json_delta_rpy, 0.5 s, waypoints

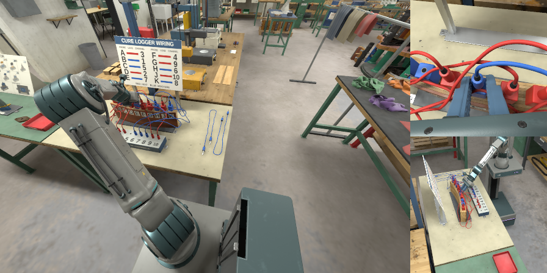R 509 -562 183, 19 -67 -72, -96 -26 0, 19. Base. Head -77 47. Camera -58 72 680, 15 -66 -73, -97 -22 0

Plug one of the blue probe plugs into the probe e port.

{"arm": {"position": {"x": -1.3, "y": 4.9, "z": 2.6}, "rotation": {"roll": 0.1, "pitch": 0.1, "yaw": 0.0}}, "base": {"forward": -0.2, "left": -0.1, "turn_left": 0.0}}
